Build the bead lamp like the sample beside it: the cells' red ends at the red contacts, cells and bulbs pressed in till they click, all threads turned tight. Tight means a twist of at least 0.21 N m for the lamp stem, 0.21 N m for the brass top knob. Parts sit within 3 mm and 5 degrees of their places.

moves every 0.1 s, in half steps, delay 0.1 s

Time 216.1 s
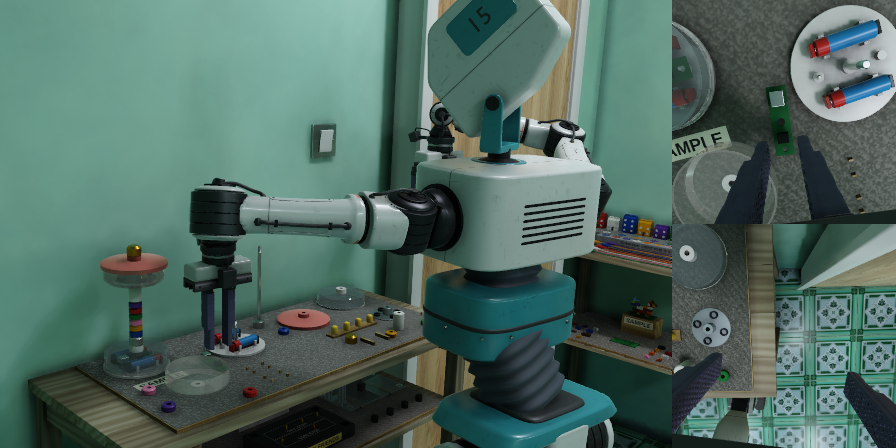C512 R567593717500600500580500560128e639539700 L446639604500600500577500564030e458555532

L498508500
L498518500e498498506
L500532498e498496506
L500540500e496506510
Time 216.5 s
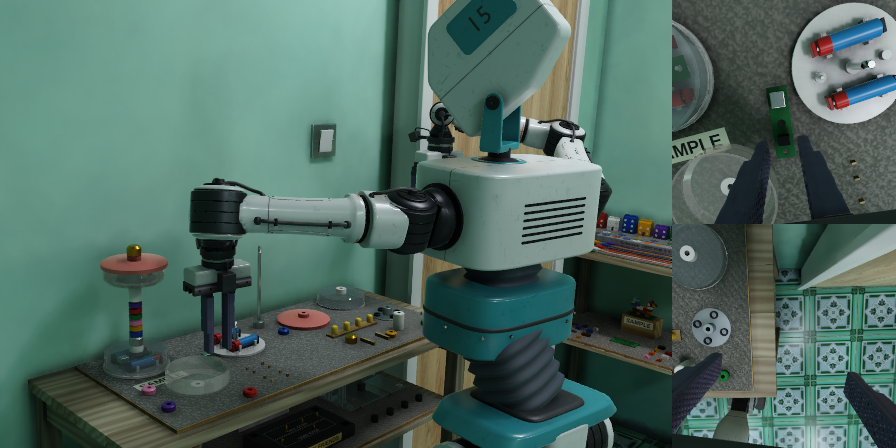C512 R567593717500600500580500560128e639539700 L446641604500600500577500564030e458555532

L500536502e496510510
L500526500e498502508
L500512500e500500500
L500502500
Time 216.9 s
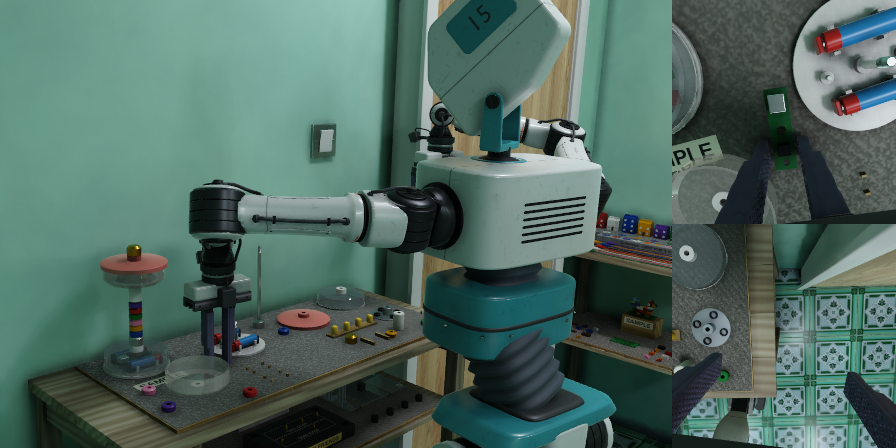C512 R567593717500600500580500560128e639539701 L446649604500600500577500564030e457556534

hold
L500500500500500500471
hold
hold
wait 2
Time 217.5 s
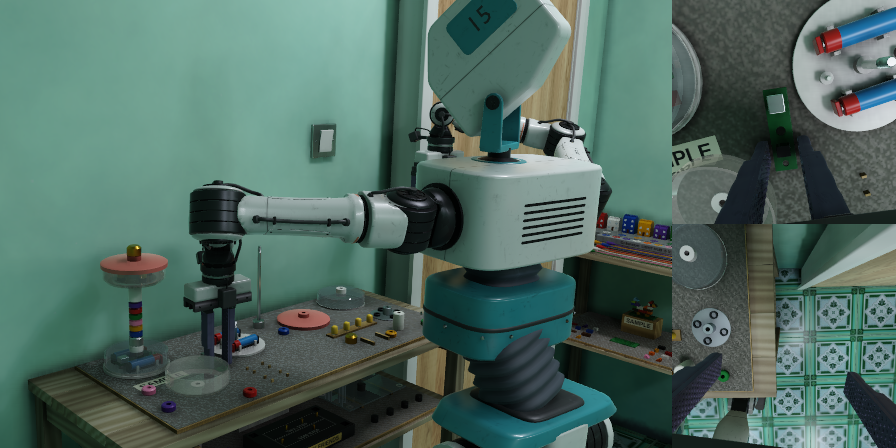C512 R567593717500600500580500560128e639539700 L446649604500600500577500564030e457556534

hold
hold
hold
L500490500500502500500
L502478502500504500500
